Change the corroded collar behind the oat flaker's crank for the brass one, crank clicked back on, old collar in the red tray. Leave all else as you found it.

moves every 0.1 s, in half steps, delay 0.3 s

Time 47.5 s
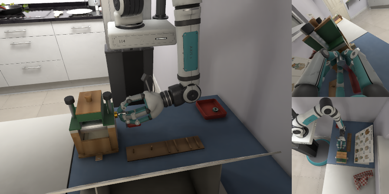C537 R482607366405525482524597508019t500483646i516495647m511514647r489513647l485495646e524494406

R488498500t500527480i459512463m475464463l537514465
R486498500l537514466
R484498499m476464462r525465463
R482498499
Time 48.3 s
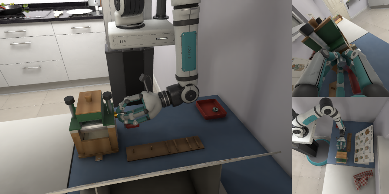C537 R480607366405525482524597508017t500485644i516497646m510515647r491513647l486496645e523494405

R486500500
R490500502
R494500503
R498498502
R503498504
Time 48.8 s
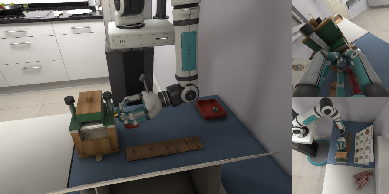C537 R480607366405525482524597508017t500485644i516497646m510515647r491513647l487496645e523494405

R505498503
R505500503500500500500
R505498503
R502498502t500527480r526466463l537514466
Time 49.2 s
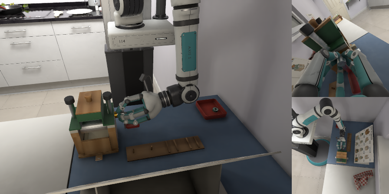C537 R480607366405525482524597508017t500485645i516497646m510515647r490513647l487495645e523494405

hold
hold
R496498501
R494498501t500521486i467509476m480471474r521473474l530511476
